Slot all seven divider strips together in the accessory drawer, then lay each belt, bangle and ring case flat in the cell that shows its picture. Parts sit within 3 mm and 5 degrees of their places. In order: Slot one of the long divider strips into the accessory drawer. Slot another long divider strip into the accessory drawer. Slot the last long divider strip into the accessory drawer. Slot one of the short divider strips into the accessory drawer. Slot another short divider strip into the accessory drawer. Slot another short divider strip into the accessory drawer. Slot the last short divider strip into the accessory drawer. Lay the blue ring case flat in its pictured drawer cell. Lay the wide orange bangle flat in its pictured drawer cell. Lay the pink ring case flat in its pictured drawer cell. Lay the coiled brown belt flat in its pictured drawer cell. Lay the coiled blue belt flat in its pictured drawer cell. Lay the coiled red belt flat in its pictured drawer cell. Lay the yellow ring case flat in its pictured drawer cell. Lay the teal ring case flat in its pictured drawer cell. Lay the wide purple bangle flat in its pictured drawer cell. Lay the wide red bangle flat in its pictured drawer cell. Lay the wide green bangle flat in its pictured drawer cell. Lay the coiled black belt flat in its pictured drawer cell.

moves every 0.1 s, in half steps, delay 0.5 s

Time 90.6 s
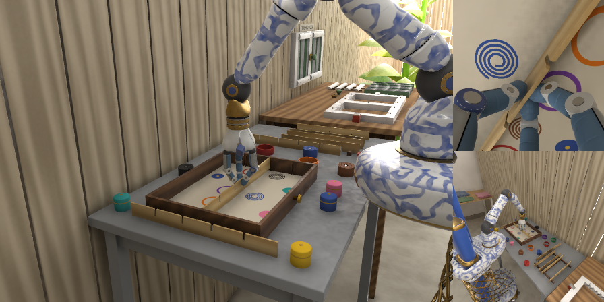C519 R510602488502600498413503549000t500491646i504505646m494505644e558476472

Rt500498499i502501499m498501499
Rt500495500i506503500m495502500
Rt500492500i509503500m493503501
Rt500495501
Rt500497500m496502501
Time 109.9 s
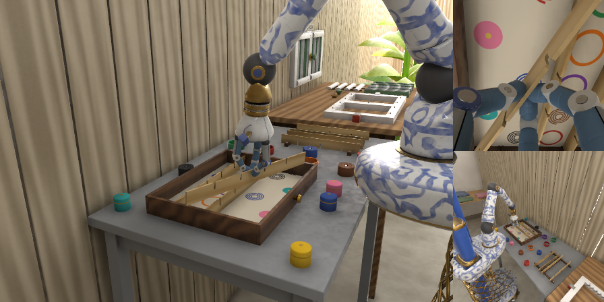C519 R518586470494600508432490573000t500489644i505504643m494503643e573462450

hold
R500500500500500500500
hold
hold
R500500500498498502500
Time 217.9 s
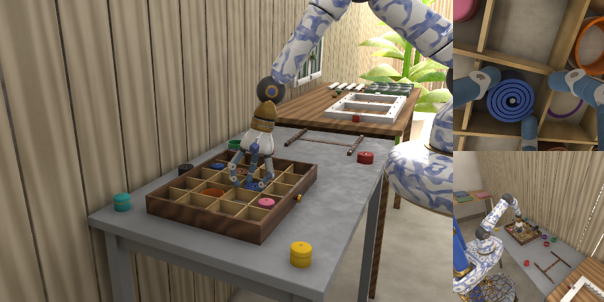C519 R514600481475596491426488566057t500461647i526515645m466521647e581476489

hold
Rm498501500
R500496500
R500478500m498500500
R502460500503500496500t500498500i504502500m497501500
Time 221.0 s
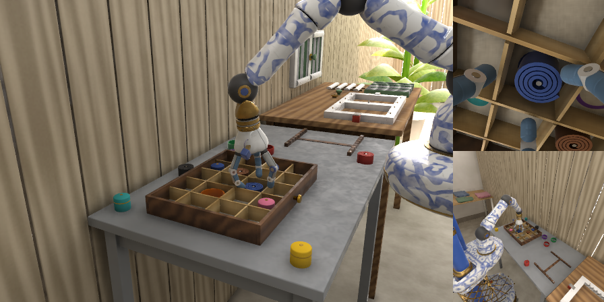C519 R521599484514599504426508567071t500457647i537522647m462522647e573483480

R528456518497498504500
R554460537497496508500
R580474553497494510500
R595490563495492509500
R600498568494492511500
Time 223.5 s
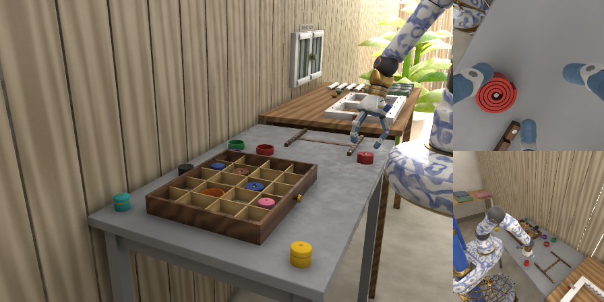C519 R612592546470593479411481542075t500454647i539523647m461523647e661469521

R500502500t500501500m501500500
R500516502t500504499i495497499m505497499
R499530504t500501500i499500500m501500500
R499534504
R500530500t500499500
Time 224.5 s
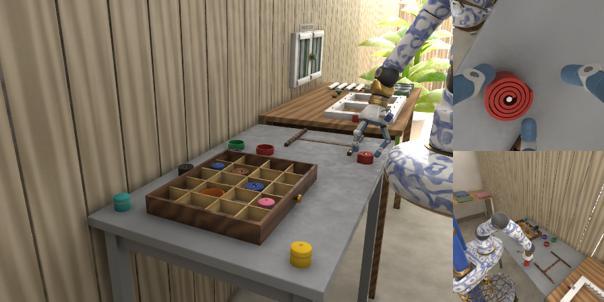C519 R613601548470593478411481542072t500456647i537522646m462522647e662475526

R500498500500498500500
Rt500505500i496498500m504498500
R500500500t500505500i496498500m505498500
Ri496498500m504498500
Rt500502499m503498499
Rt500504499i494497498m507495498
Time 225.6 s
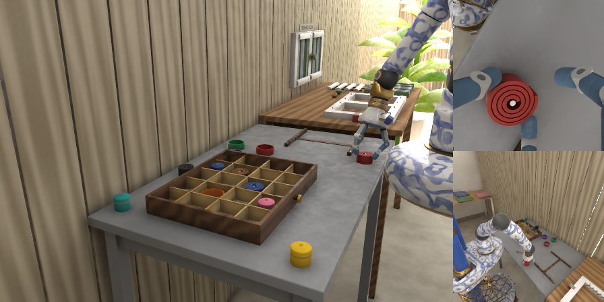C519 R613602548470593478411481541059t500462647i531518647m467520647e662476527

R500496500t500506498i500500501m505491498
R500478500t500505499m504491498
R498456498i502501500
R493434493
R482420483500496500500e496452451
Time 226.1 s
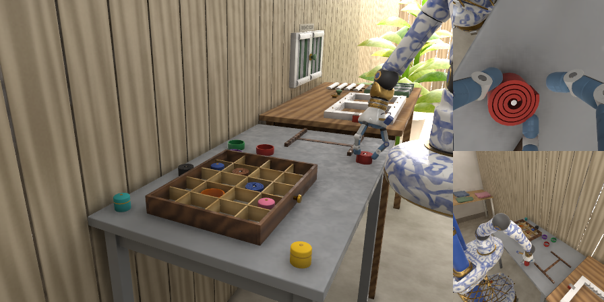C519 R613602548470593478411481541052t500463647i524514644m470520646e662476527

R453442459500488500500t500507499i499500500m506492498
R424472433500480500500t500508498i498499500m507492498
R408490419500476502500
R406496415498472502500
R408498417498470500500
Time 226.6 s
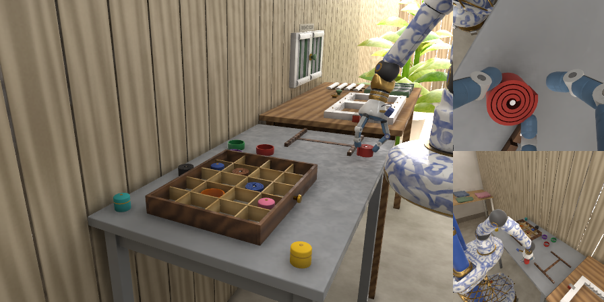C519 R612591547471593479411481541053t500463647i525514645m468519647e662468519

R408500419500470500500t500506499i501501500m506492498
R408500417500468502500
R408500417500468502500t500505499i502501500m505493498
R406500419500466502500
R406498417500464500500
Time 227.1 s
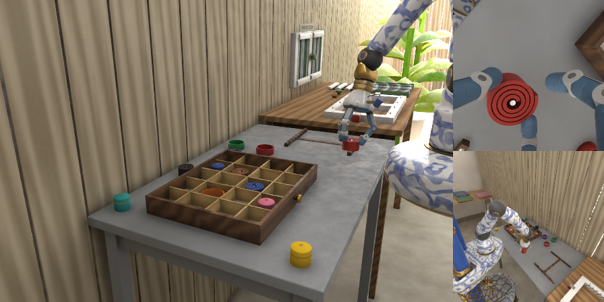C519 R594585530475593474405481524052t500463646i523513645m468519647e651463517

R406498417500464500500t500507498m506492498
R406498417500466502500t500508498i498499500m507491498
R406500417500466502500
R408500419500466502500
R408498417500466502500
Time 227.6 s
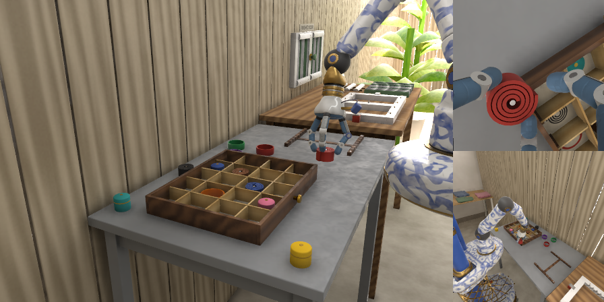C519 R568585507484593468402481494053t500463647i525514645m468519647e630465518

R408498417500466502500
R406500415500468502500t500506499i501501500m505492498
R406500417500470502500t500505499i502501500e414556462
R406498417500472502500m505493499e417560455
R408500415500474502500i502501501e419564443
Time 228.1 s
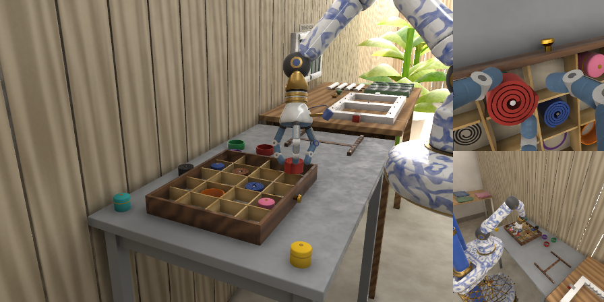C519 R541585482497593464411481459052t500463646i523513645m468519647e601474513

R417504424500480502500i501500500m506493498
R430506436500484502500t500507499i499500500m507492498
R448512455500488502500
R466518469500492502500i499500500
R484512486t500506498m506493498
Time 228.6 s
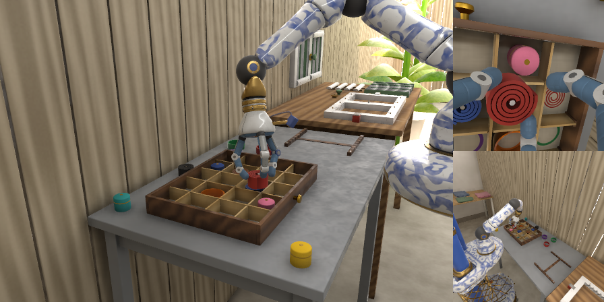C519 R518585461507593464425481437053t500463647i524514645m468519647e581486504

R496504497t500505498i502500500m505494498
Rt500504499i503501501m504494499
hold
R500502502t500507498i498499499m508492497
R498514500500502502500t500508498m509492497
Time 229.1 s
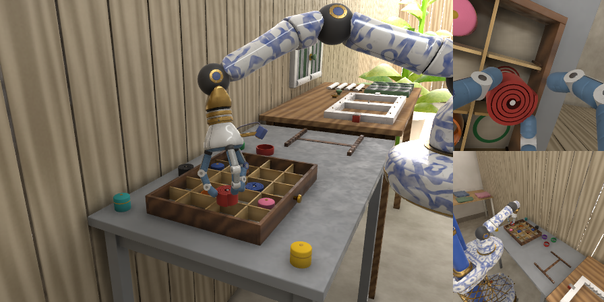C519 R502588445512593465435481427053t500463647i524514645m467519647e567501490

R498528500500504502500t500509498i496498499m510492497
R498536502m509491497
R500536502
R500530500t500507499m507491498
R500520500t500505499i501500500m505493498
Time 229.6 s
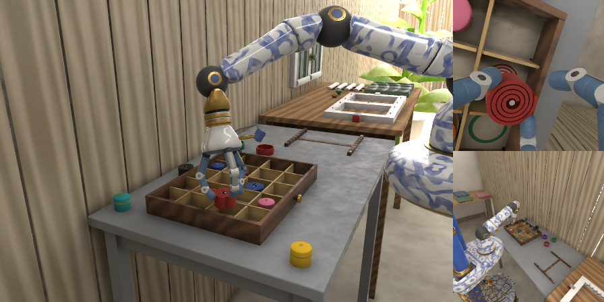C519 R501589445512593465435481427055t500463647i526515646m467519647e566502489

Rt500502500i501500500m502498500
R500502500t500500499m499500500
Rt500499500i501501500m499501500
Rt500498500i502501500m498501500
Rt500498500i503502500m498501500
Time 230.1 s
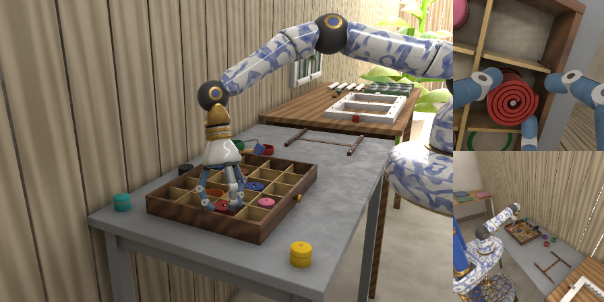C519 R501598445511593465434480428051t500463647i523513644m468519647e565507490

Rt500497500m497501500
Rt500499500
Rm497502500
Rt500501500m497502500
hold
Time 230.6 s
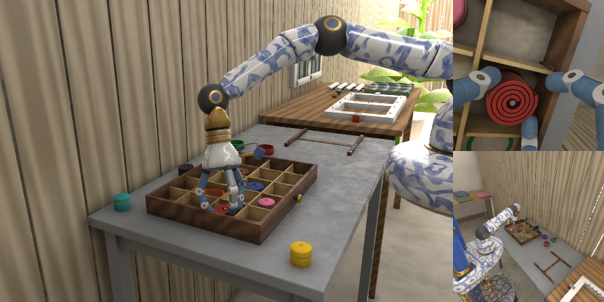C519 R501599445510593465434480428054t500461647i524514645m467521647e564507490

Rm496502500
R500500500
Rm496503500
hold
R500496500
R500480500
R502462498500502500500t500501500m498502500
R518448486500514500500i504503501m502498500
R540444471500528500500i506504501m504497500
R567458452500542498500i506504502
R587478441500552498500m503498500
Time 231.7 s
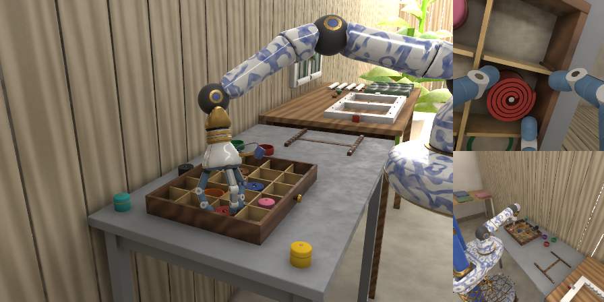C519 R501598445510593465434480428059t500460647i526515645m464521646e565507490

R591492435500558500500i503501501
R589496435500560500500
R585498439500560498500m500499500
R585500439498560498500
R585500439498560500500
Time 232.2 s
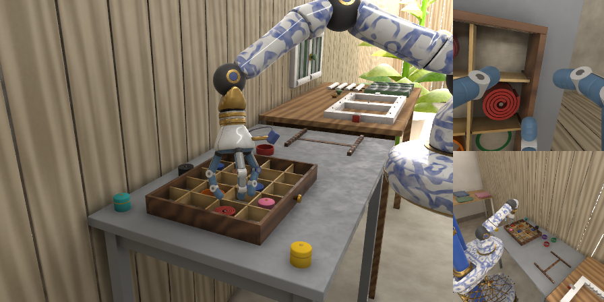C519 R509586439503593464421480442062t500461647i531518646m465521647e572490490

R585498439500560500500
R576496442500554500500
R570498447500548500500
R567500448500542500500
R570502447500538500500
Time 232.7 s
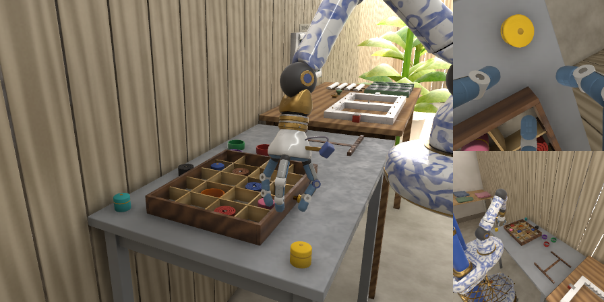C519 R532586421484593467402481493062t500461647i534519647m466520647e586467475

R563506450500532500500
R545512464500522500500
R529514478500514500500
R513508490
hold
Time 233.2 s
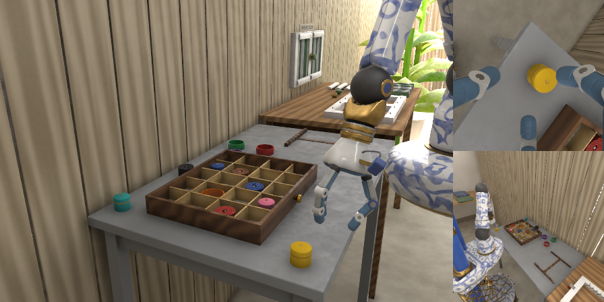C519 R554586405470593479412482544062t500461647i534519647m466520647e609457439

hold
hold
R500500498
B502500500
R500500500 B508499500
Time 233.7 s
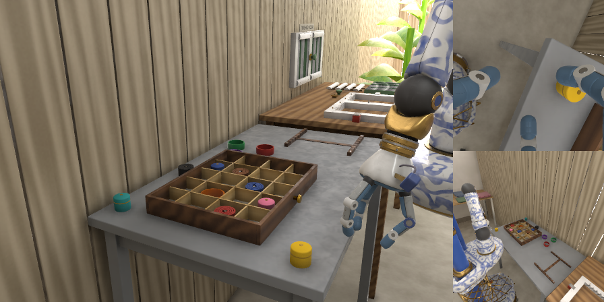C519 R563588398467593483420482557062t500461647i534519647m466520647e617458429

B517498500
B527498500
B535497500
B539496500
B540496500
B537497500
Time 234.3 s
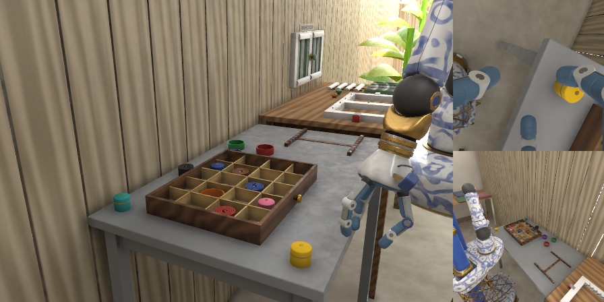C519 R561588399467593483420482557062t500461647i534519647m466520647e616458429

B533497501
B525498501
B516499500
B507500500
hold
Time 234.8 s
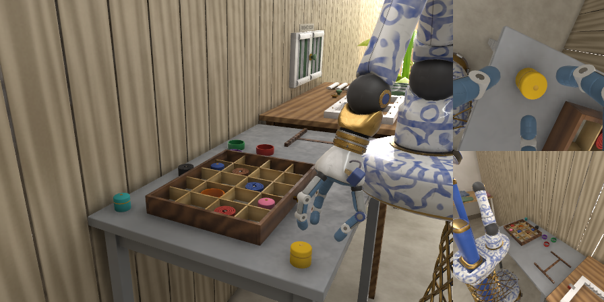C519 R542588405467593483420482557062t500461647i534519647m466520647e598458435

hold
hold
R500502500
R500512502
R502524502
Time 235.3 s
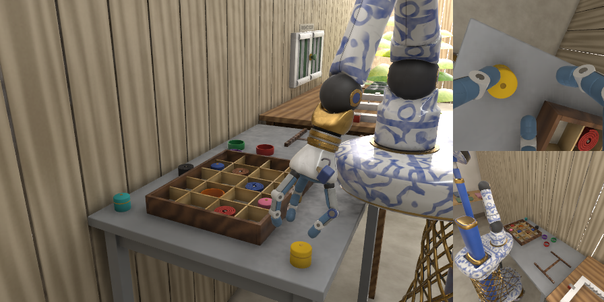C519 R533588408467593483419482556062t500461647i534519647m466520647e587458439

R500530502
R500526500
R500516502
hold
hold
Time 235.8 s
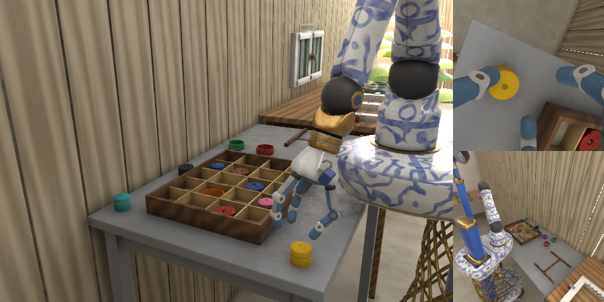C519 R534591408467593483419482556062t500461647i534519647m466520647e585459437

hold
hold
R502514498t500501500i499500500
R504526497500502498500t500504499i495497499m505497499
R503528496t500502500i499500500m502499500
R502526498t500504499i496498499m505497499
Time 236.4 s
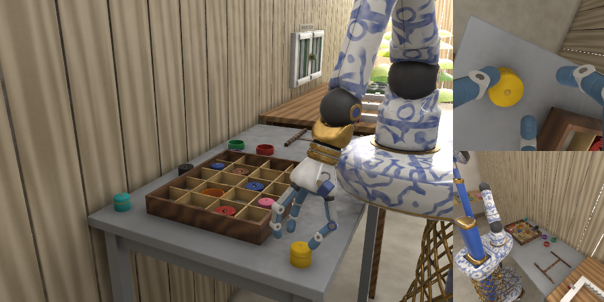C519 R533595408467593483419482556062t500461647i534519647m466520647e582462436

R502516500t500499500i501501500m499501500
hold
hold
Rt500502501i498499501m502499501
Rt500507500i497498500m503498500
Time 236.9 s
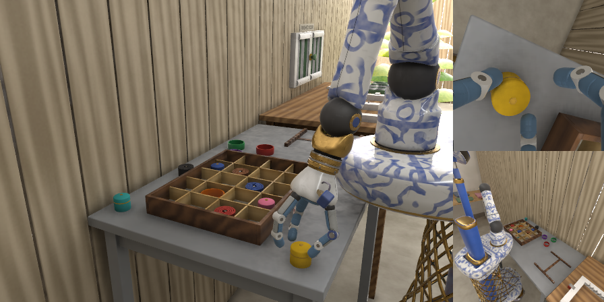C519 R534600408468593484420483557057t500463646i531518646m469518646e579464433

Rt500504500i496498500m504498500
Rt500505500i496498500m504497500
Rt500504500i496498500m504498500
Rt500504500i496498500m504498500
Rt500501499i498499499m502498499
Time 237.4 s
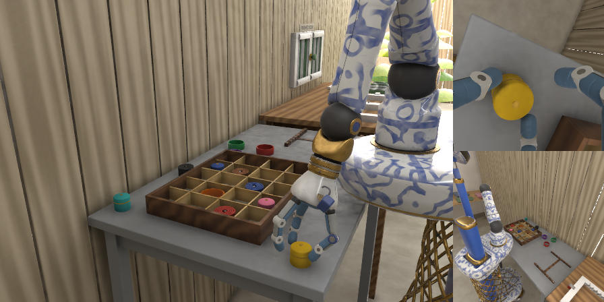C519 R534601408468593483420483557056t500464647i531518646m469518647e578466432

Rt500504498i495497498m506495497
Rt500506498i494496498m508494497
hold
Rt500507498i496498499m506494498
Rm505492498
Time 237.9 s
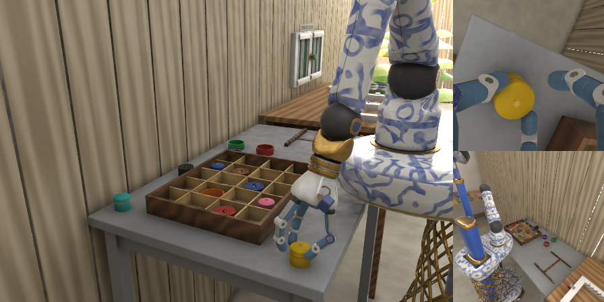C519 R534601408468593483420483557045t500470647i525515646m473517647e578466432

hold
hold
hold
hold
hold
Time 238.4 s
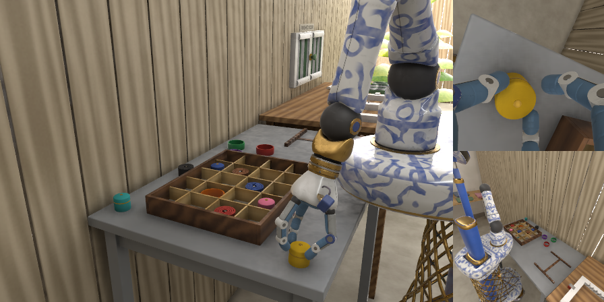C519 R534601408468593483420483557039t500471646i519511644m476517646e578466432

hold
R500478498
R500454500
R497432504m505491498
R487422510
R457440535500502500500
R425468563500504500500
R407490576500504500500
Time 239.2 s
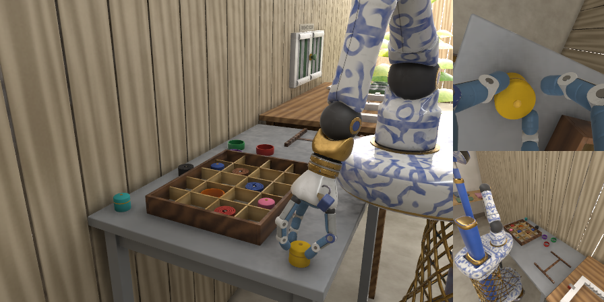C519 R534600408468593483420483557038t500471646i519511644m475517646e579465433

R403496578500504500500
R407498578500506500500
R407500578500506500500
R407500576500506500500
R407500578500506500500
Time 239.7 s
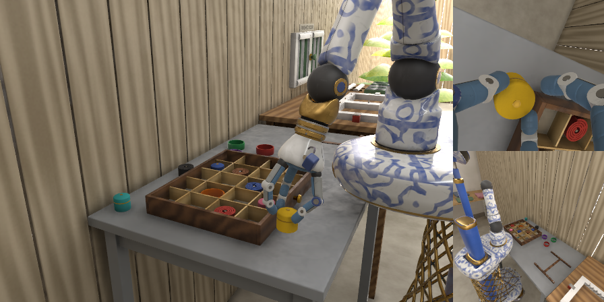C519 R525584415468593484420483558039t500471646i519511644m474516646e583456446

R407500576500506502500
R407500578500506502500
R407500578500506502500
R407502576502506502500
R416504568502504500500
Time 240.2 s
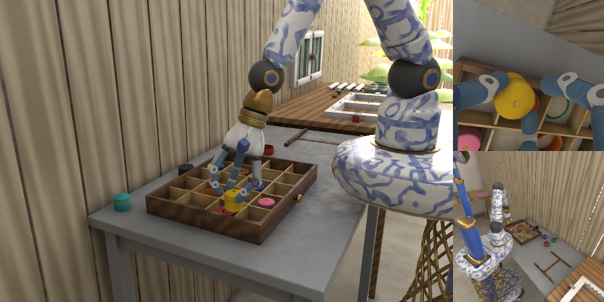C519 R499584436467593485423483562039t500471646i519511644m474516646e567460461

R430508557500504500500
R448514542
R466518526500502502500
R484512512
hold
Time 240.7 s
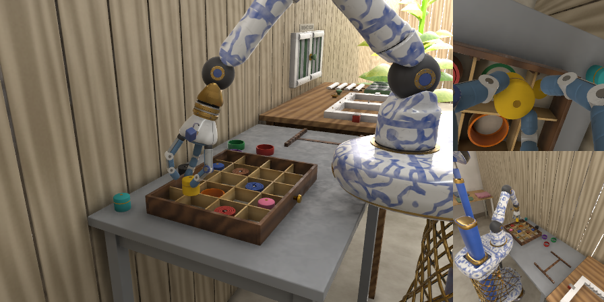C519 R474584457466593487427483566039t500471646i519511644m474516646e553469473

hold
hold
hold
R500516500502502502500
R500534498502504502500m505491497
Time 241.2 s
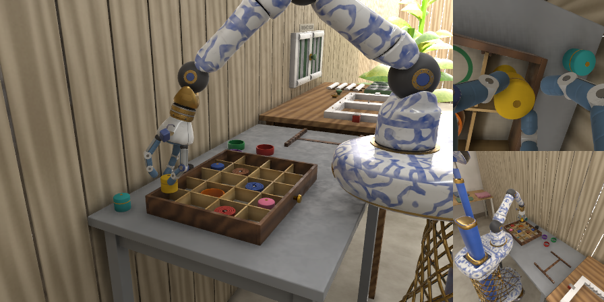C519 R461588468466593488428483568039t500471646i519511644m474516646e546478478

R498544498
R500542500
R502536502
R500524500t500505499m505494498
R500512500t500502500m502498500
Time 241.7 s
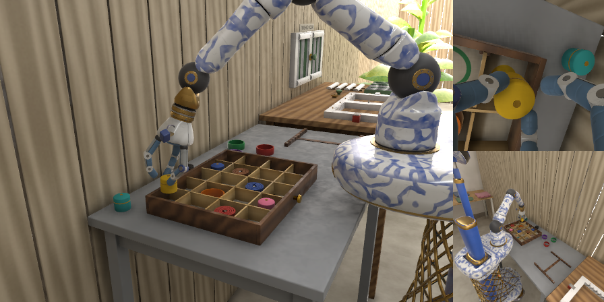C519 R461590468465593489429482568039t500471646i519511644m474516646e545479477

Rt500499500i501500500m499500500
Rt500499500i501501500m499501500
Rt500498499i502501500m498500499
hold
hold
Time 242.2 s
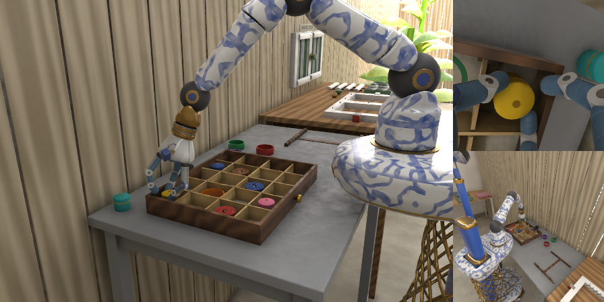C519 R461599467465593489430482569039t500470646i519511644m474516646e541484477

hold
hold
R500480500t500501500
R496460499t500498500i503502500m497502500
R471454502500496500500t500494501i510506502m495503501
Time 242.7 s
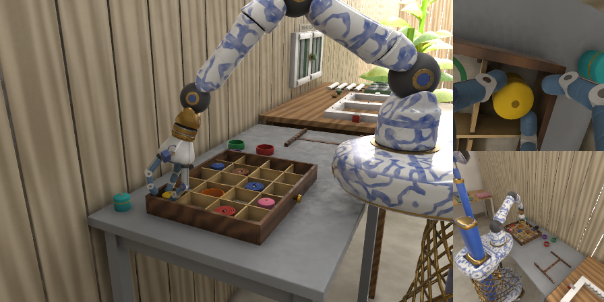C519 R461600467465593489430482569043t500468646i520512644m472517646e541484477

R441462504498492502500i511506502
R413478505497488504500i510505502
R397490504499484506500t500498500i506503501
R399504505499484506500
R414514507497488504500
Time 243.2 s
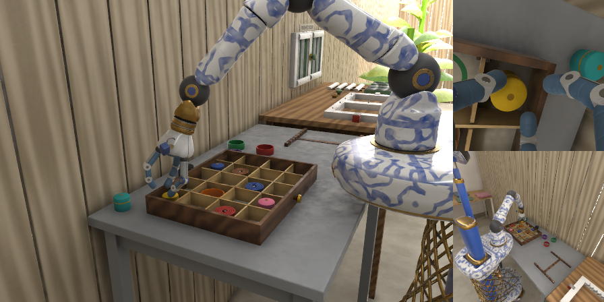C519 R460594467465593489430482569046t500467646i522513644m470517646e543482477

R443522505497492504500
R467526502499494504500
R484518500
hold
hold
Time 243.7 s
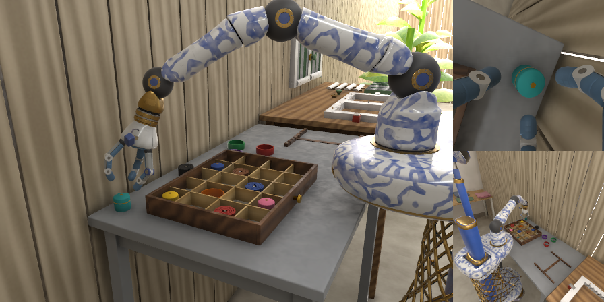C519 R436591469464592483422481560061t500461646i533519646m467519647e534497480

hold
R500514502t500502500i498499500m503498499
R500526502t500505499i493496499m508496498
R500528502t500501500i498499500m503499499
R502522500500500502500i501501500m499501500
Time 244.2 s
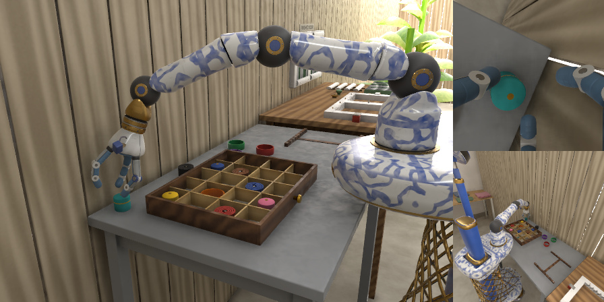C519 R429595469464591481421480557061t500461646i533519646m467519647e530512480

R500512500m496502501
R500504500
hold
Rt500502500i498499500m502499500
Rt500505500i496498500m504498500
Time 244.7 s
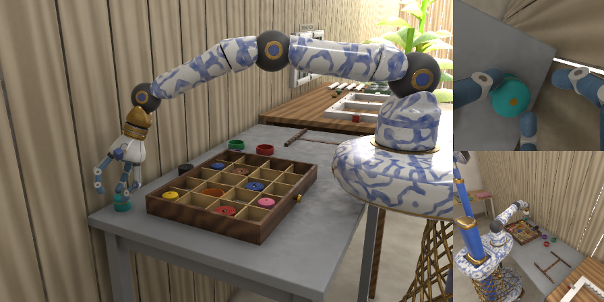C519 R429600470463591481421479557054t500464646i530517646m471517646e529515480

hold
Rt500504500i496498500m504498500
Rt500504500i497498500m504498500
Rt500504500i497498500m504498500
Rt500500501i499499500m500499500
Rt500503499i497498499m504497498
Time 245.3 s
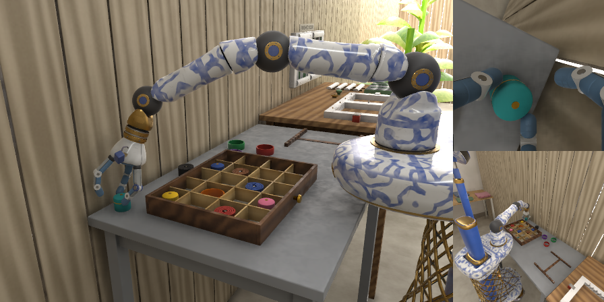C519 R429601469463591481421479557055t500465646i531518646m469518646e529515480

Rt500506498i493496498m508494497
hold
Rt500507498i494496498m508493498
Rt500507498
hold
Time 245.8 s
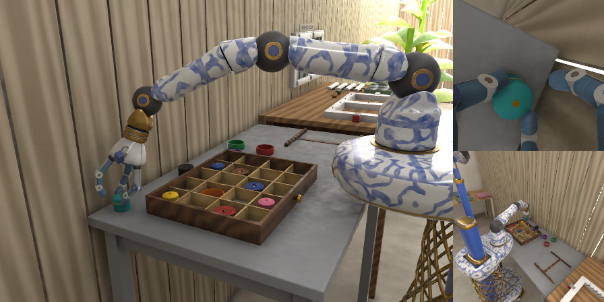C519 R429601469463591481421479557046t500469647i526515646m473517647e529515480

Rt500507498m506492497
hold
R500494500
R500476500
R504454503
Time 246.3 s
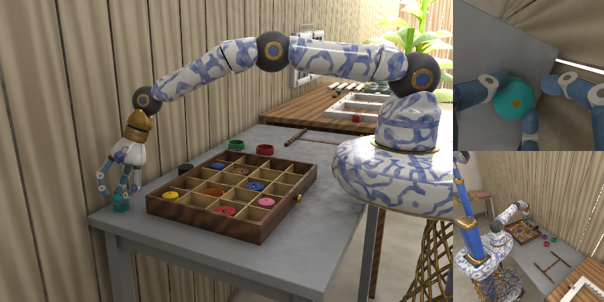C519 R429601469463591481421479557038t500470646i519511644m476517646e529515480

R514432504500496500500m505491497
R529422506500490500500
R571442515500480498500e541400544
R610472523500468498500e556394564
R628490523498460498500
R628498523498454498500
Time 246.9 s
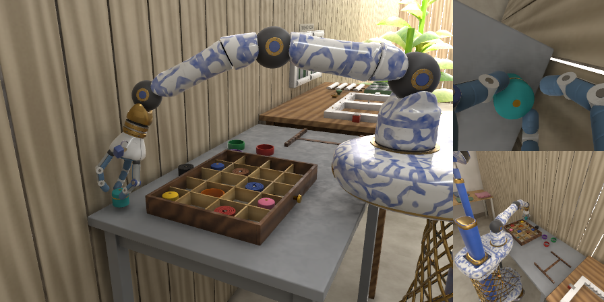C519 R430594470462591481421479557038t500470646i519510644m476517646e531508481

R628502523498450498500
R630502523499448496500
R628500523501446496500
R626502523500444498500m505490497
R628502523498444498500
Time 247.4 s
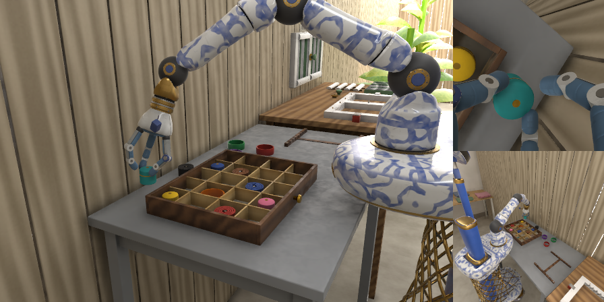C519 R451584473467591474410478538038t500470646i519510644m475516646e542486493

R628500523499444496500
R630500523499444496500
R626500521498448498500
R626500521498452498500
R626500521498454498500
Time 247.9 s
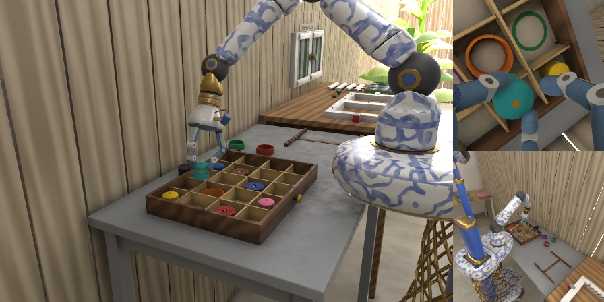C519 R486584479482591463403478492038t500470646i519510644m475516646e559474509

R614504519498460498500e552482515
R601508517500468498500e543486514
R575514512500478498500e525494511
R549518509500484498500e509504509
R522514505e501506506
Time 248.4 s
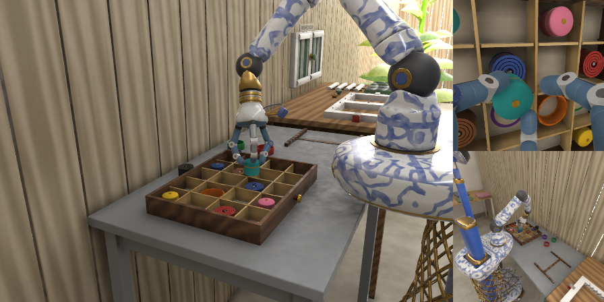C519 R521584485502591459418478447038t500470646i519510644m474515646e575467518

Re498504502
R502500500
hold
R500502500
R498516498500502500500
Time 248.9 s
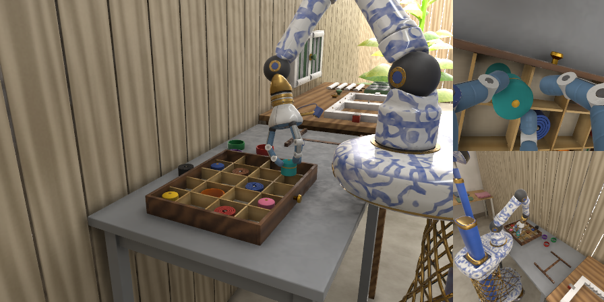C519 R544587489512591461434478428038t500470646i519510644m474515646e585464521

R497530496
R499538496500502500500
R500540500
R500532500
R500522500t500506498m504494498
